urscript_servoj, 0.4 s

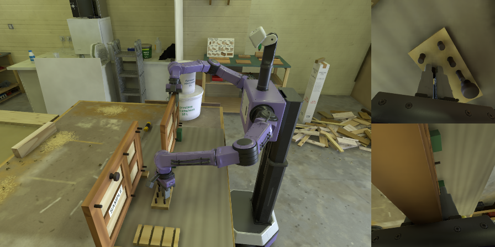R joints 112 19 83 72 95 95 114, 554 13 284, 0 38 -92, -100 0 0, 28. L joints 101 69 65 77 70 92 24, 524 503 53, 0 1 -100, 71 -71 0, 9. Torso joints 786. Base. Camera 358 1207 866, 9 -86 -51, -99 -10 0
servoj([1.9606, 0.3329, 1.4436, 1.2538, 1.6625, 1.6495, 1.9838]) # right
rq_move(178) # right
servoj([1.7638, 1.2038, 1.1340, 1.3419, 1.2155, 1.5991, 0.4230]) # left
rq_move(231) # left
set_torso([0.786])
set_base([0.000, 0.000, 0.0000])

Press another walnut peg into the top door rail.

servoj([1.9365, 0.3355, 1.4429, 1.2557, 1.6647, 1.6270, 1.9852]) # right
rq_move(206) # right
servoj([1.8064, 1.2019, 1.1338, 1.3403, 1.1965, 1.6582, 0.3974]) # left
rq_move(255) # left
set_base([0.000, 0.000, -0.0001])
